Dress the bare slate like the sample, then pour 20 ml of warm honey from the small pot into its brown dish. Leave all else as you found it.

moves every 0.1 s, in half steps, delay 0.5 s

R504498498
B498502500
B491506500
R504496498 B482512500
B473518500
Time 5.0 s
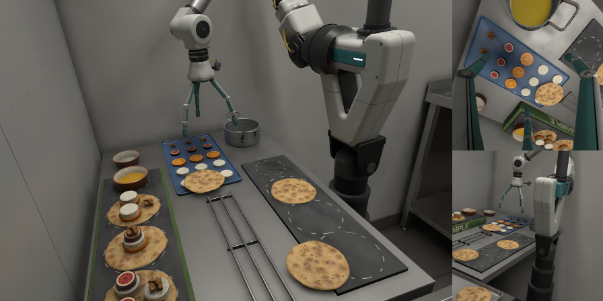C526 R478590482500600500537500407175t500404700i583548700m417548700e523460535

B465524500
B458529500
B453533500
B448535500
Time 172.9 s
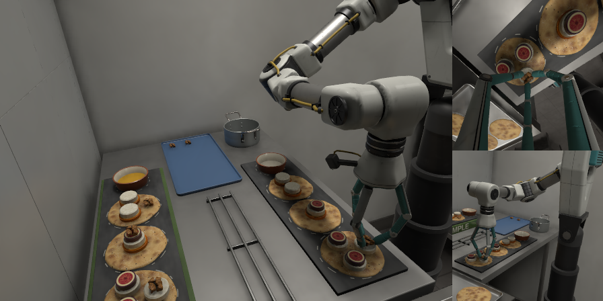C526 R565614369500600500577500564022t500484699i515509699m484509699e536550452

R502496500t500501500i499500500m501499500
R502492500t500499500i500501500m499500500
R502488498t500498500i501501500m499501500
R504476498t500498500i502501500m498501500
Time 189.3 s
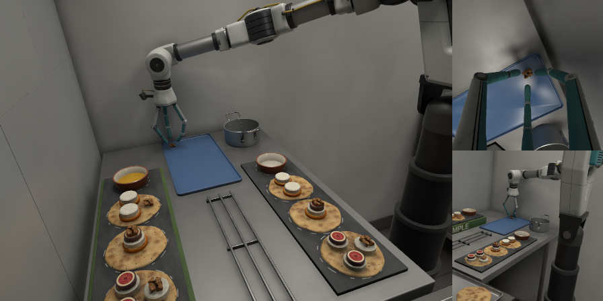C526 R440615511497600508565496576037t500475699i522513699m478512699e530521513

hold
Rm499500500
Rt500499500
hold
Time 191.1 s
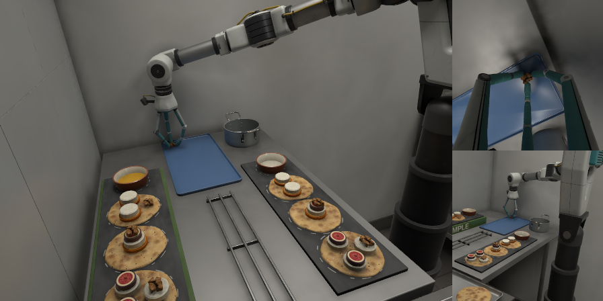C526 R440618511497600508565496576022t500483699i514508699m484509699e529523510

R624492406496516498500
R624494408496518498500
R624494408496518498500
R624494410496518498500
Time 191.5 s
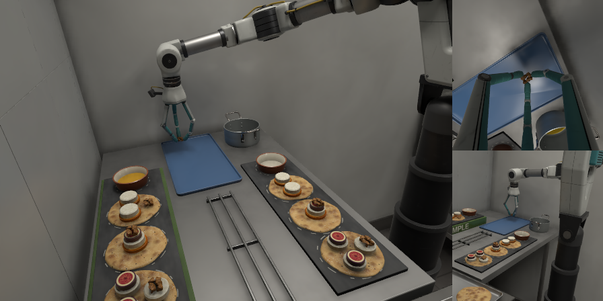C526 R452611502497600507569497572022t500483699i514508699m484509699e536520524

R622494408496520498500
R624494408496520498500e511496513
R622494408496520498500
R622494410496520498500
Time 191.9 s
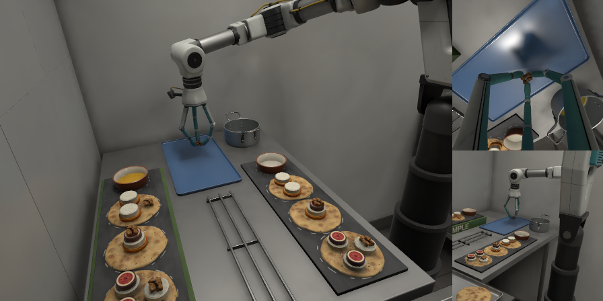C526 R471610488497600506575498566022t500483699i514508699m484509699e543519534

R622494410496520496500
R622496410496520496500
R622496410496518498500
R622496408496518498500
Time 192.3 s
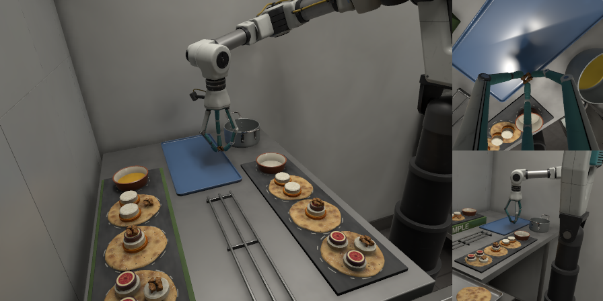C526 R490609473498600505582499558022t500483699i514508699m484509699e546518537

R622494408498518498500
R622494408498518498500i498498499m504498499
R620498410498516498500
R616504413498514500500
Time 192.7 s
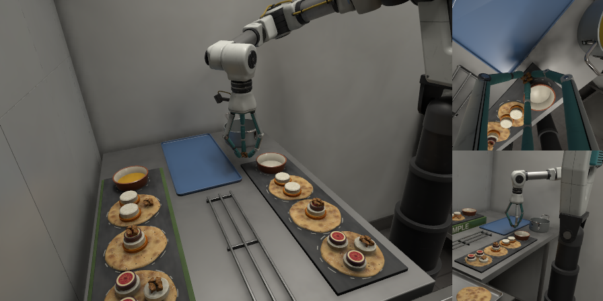C526 R510609459499600503588499548022t500483699i514508699m484509699e546520537

R603514424498510498500
R581532440498508498500
R554542461
R530544479
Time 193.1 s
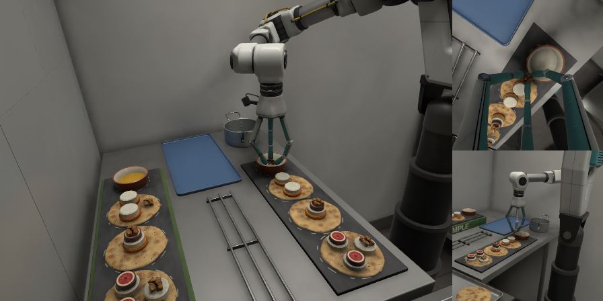C526 R529608444500600501592500539022t500483699i515508699m484509699e543526531

R515536491500502502500
R506522497
hold
hold
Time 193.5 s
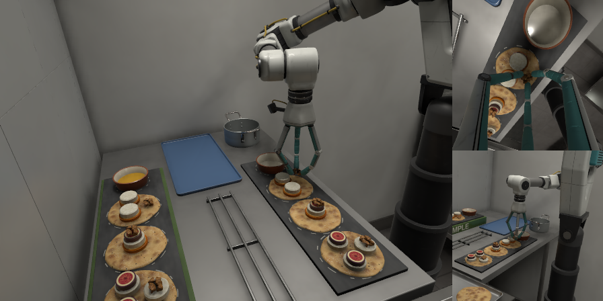C526 R544612433500600500594500534022t500483699i515508699m485509699e540534521

hold
hold
hold
hold
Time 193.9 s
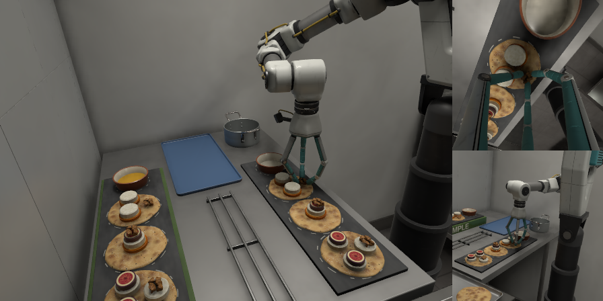C526 R547617431500600500594500533022t500483699i515508699m485509699e541539519

R500500498
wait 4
Rt500501500i498499499m502498499
R502496500t500501500i499500500m501500500
R502492498t500499500i501500500m499501500
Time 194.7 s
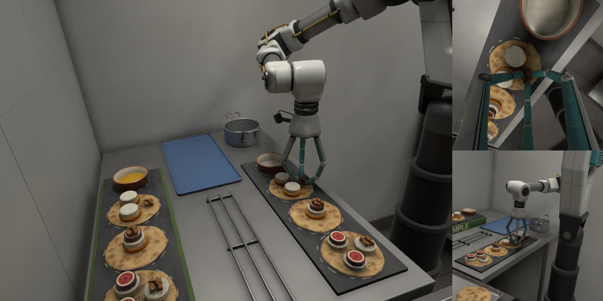C526 R546618431500600500594500533022t500483699i515508699m485509699e541539519

R502486500t500498500i502501500m498501500
R504476498t500497500i502501500m498501500e495484507
R504468500t500497500i503502500m497501500
R504462498t500495500i505504500m496502500
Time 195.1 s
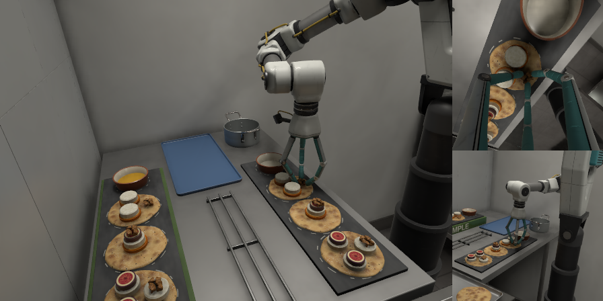C526 R546618431500600500594500533022t500482699i515508699m485509699e541539519

R504464500m496502500
R502472498i503502500
hold
Rt500499500
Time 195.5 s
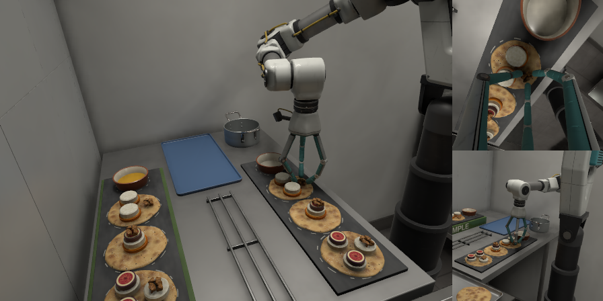C526 R546615431499600500594500533027t500480699i517509699m483510699e541538519

hold
hold
hold
B499500500
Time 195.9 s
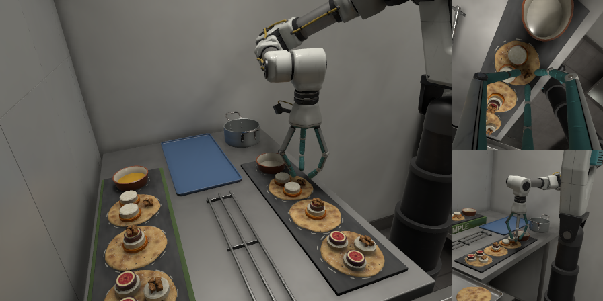C526 R546610431499600500594501533037t500475699i522512699m478512699e539536519

B496501500
B493502500
R506498499 B492503500
B492503500
B492503500
B492502500
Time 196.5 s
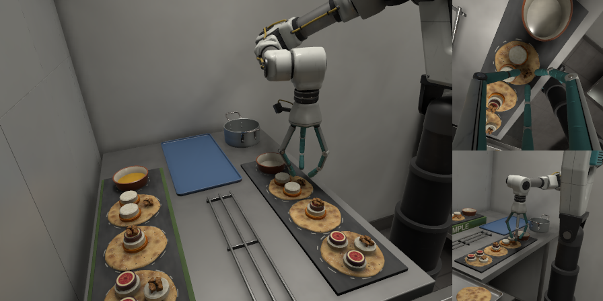C526 R546610431500600500594500533038t500474699i522512699m478512699e539535519

B495501500
B498500500
hold
hold
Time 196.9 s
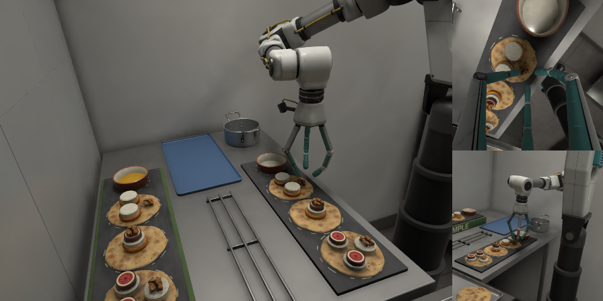C526 R550610431500600500594500533038t500474699i522512699m478512699e542536519

hold
hold
hold
hold
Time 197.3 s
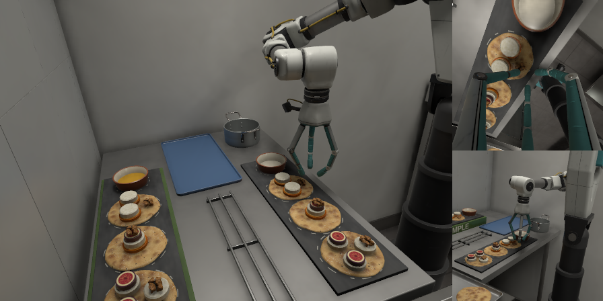C526 R552610432499600500594500533038t500474699i522512699m478512699e545535519

hold
hold
hold
hold
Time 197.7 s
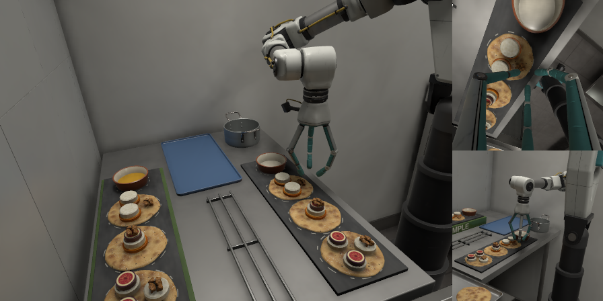C526 R552610432500600500594500533038t500474699i522512699m478512699e545535520

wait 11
B494500500
B483501500
B469501500
B457501500
B447502500
B441502500
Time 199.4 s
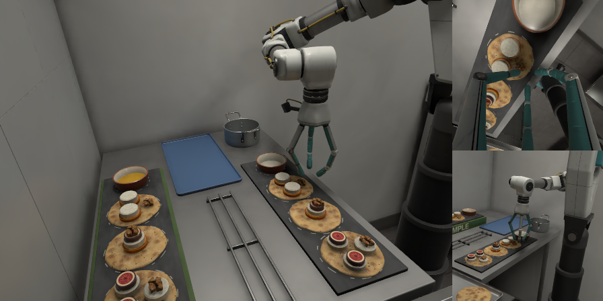C526 R552610432500600500594500533038t500474699i522512699m478512699e545535519

B438502500
B439502501
B444502501
B453502500
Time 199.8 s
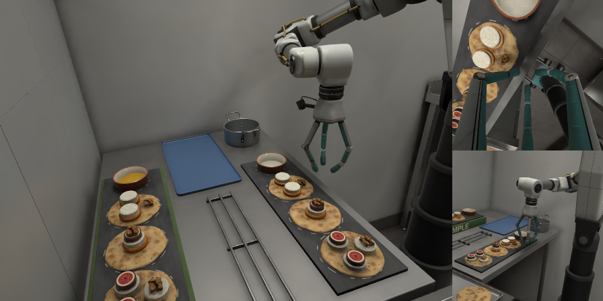C526 R563610436500600500594500533038t500474699i522512699m478512699e556535523

B465502499
B478501500
hold
hold
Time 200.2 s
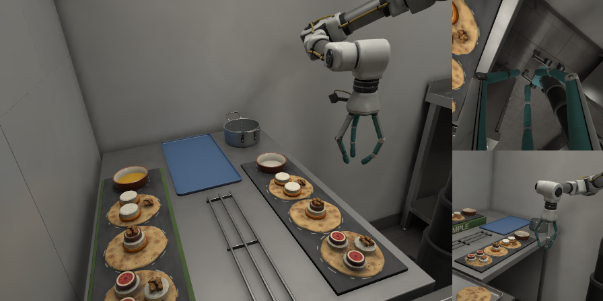C526 R590610446499600500594500533038t500474699i522512699m478512699e580536532

R496496500t500499500i501501500m499501500 B500500500
R479484516t500493500i506504500m494504500
R459470536t500488500i511506500m489506500
R427466555t500484500i514508500m486508500
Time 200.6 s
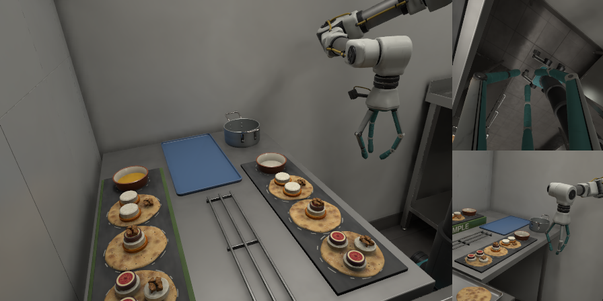C526 R603610450499600500594501533038t500474699i522512699m478512699e595536537

R404470567t500484500i515509500m485508500
R393474577t500483500i515509500m485509500
R391478581t500483500i515509500m485509500
R389478581t500483500i515509500m485509500
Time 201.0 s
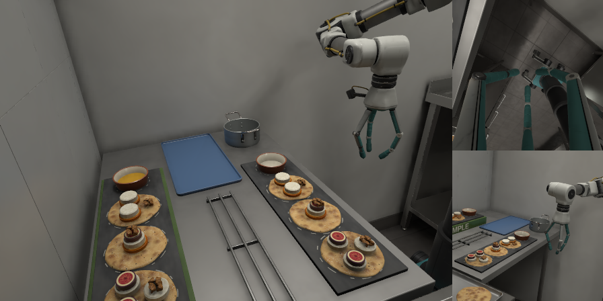C526 R601609451500600500594500533046t500470699i525515699m475515699e596535538

R387480579t500484500i515509500m485509500
R387480579t500484500i515509500m485509500
R389480581t500483500i515508500m485509500
R389480581t500487500i512507500m488507500
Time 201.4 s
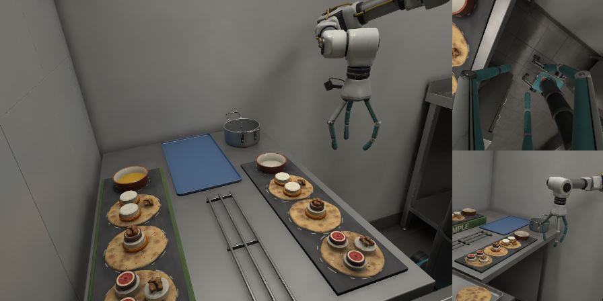C526 R586605462500600500594500533090t500448699i544526700m456525700e599527547

R389478581
R389480581
R389480581
R389480579
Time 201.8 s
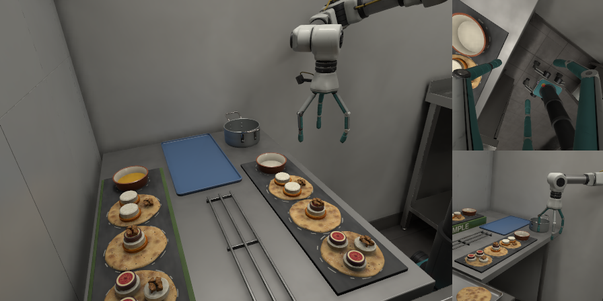C526 R570602473500600500594500533129t500429699i561536700m439536700e602520555

R389480581
R389480579500500500500
R389478581
R393480579
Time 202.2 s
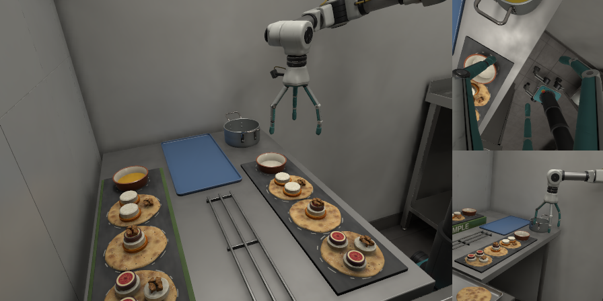C526 R551600486500600500594500533156t500416699i573542700m427542700e603517557

R397486576
R408496567
R423506556
R449518539
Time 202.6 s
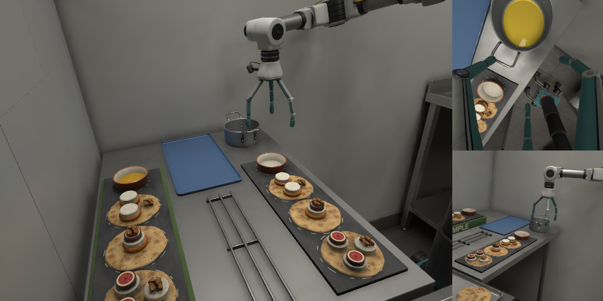C526 R530596500501600500594499533156t500416699i573542700m427542700e601516555

R472526523
R491522509
R498512502
hold
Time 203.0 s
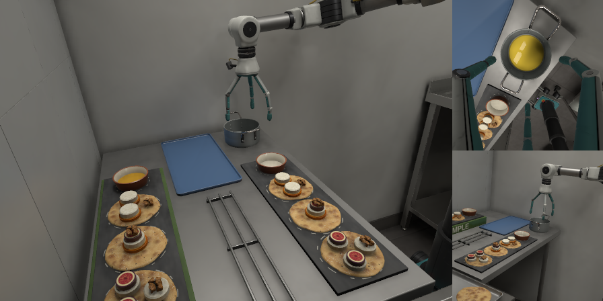C526 R514595512501600499594499533156t500416699i573542700m427542700e596516549

hold
hold
R502518500
R498538500
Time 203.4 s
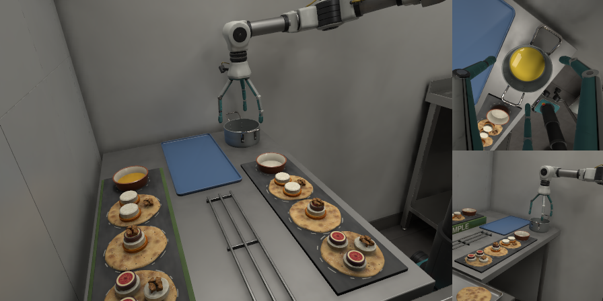C526 R508599516501600500594499533156t500416699i573542700m427542700e593517545

R498558500
R498566498
R502560500
R504548498
R504526500
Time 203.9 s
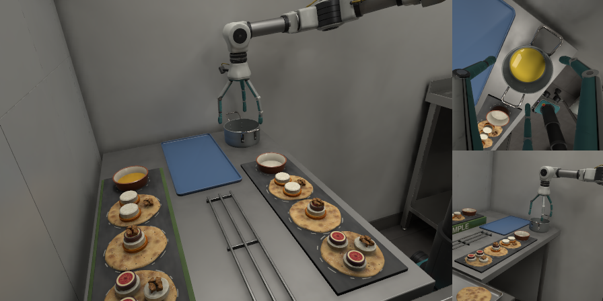C526 R508600516500600500594500533156t500416699i573542700m427542700e593518545

hold
hold
hold
R504498498
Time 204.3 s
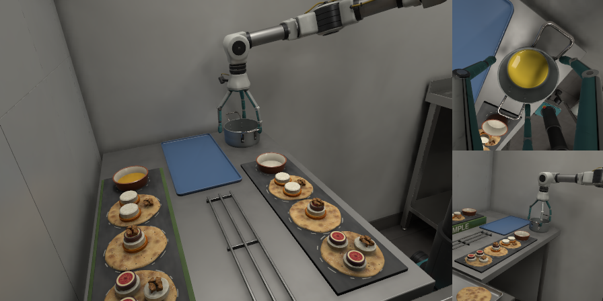C526 R507610516501600500594499533156t500416699i573542700m427542700e592522542

hold
Rt500506500i496497500m504497500
Rt500511500i491495500m509495500
Rt500512500i491494500m509494500
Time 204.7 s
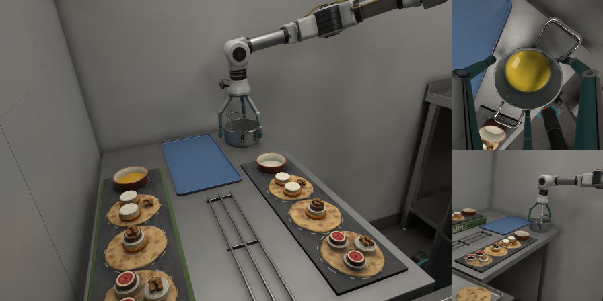C526 R507614517500600500594500533156t500416699i573542700m427542700e592523541

Rt500512500i491495500m509494500
Rt500512500i491494500m498501500
Rt500501500i500499500m501499500
Rt500508501i490493501m513492501
Rt500516501i480485501m526484501
Rt500524500i471481500m531481500
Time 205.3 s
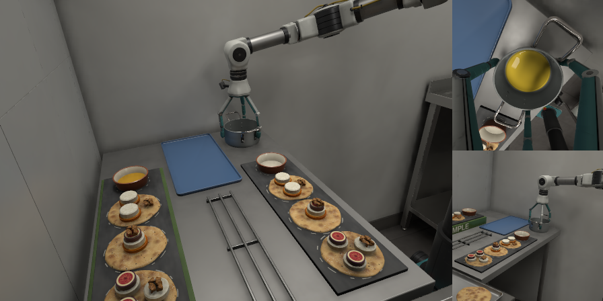C526 R507614517500600500594500533137t500426699i565538700m434538700e592523541

hold
R504484500m528482500
R504466500i471482501
R505438493
R506412483498498502500
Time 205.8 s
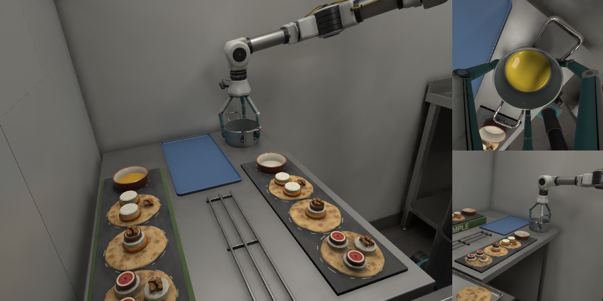C526 R507614517500600500594500533130t500430699i562536699m438537700e592523541

R512400463495492507500
R518406438487482513500
R526428417482474518500
R529450407478470522500
R529470405476468522500
